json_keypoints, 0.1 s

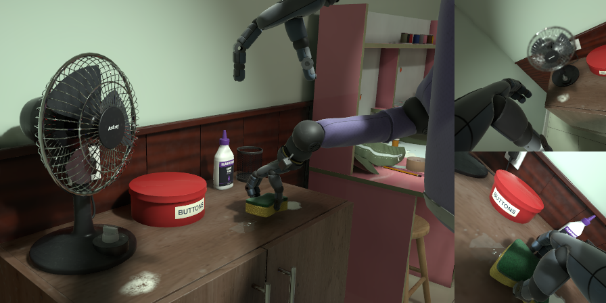R 417 -457 846, 0 0 -100, 71 -70 0, 44, tips 17 7 105, 26 67 107, 7 67 107. L 470 -80 1184, 0 0 -100, -100 0 0, 83, tips 17 11 104, 26 -92 107, 7 -92 107. Camera 573 556 1225, -6 -97 -24, -100 5 2
{"right": {"points": [417.7, -457.1, 965.5, 394.4, -434.0, 845.7, 440.4, -479.2, 845.4], "thumb": [17.2, 6.6, 105.3], "index": [26.3, 66.6, 106.7], "middle": [7.2, 66.6, 106.7]}, "left": {"points": [470.7, -80.3, 1303.7, 419.1, -80.0, 1183.8, 521.7, -80.0, 1183.6], "thumb": [16.7, 10.8, 104.2], "index": [26.3, -91.8, 106.6], "middle": [7.2, -91.8, 106.6]}}

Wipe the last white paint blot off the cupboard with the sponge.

{"right": {"points": [403.7, -475.9, 974.8, 385.6, -458.2, 855.0, 420.9, -492.8, 854.7], "thumb": [17.0, 12.5, 105.3], "index": [26.3, 62.9, 106.4], "middle": [7.2, 63.4, 106.4]}, "left": {"points": [470.6, -79.9, 1303.7, 419.1, -79.8, 1183.8, 521.7, -79.8, 1183.7]}}
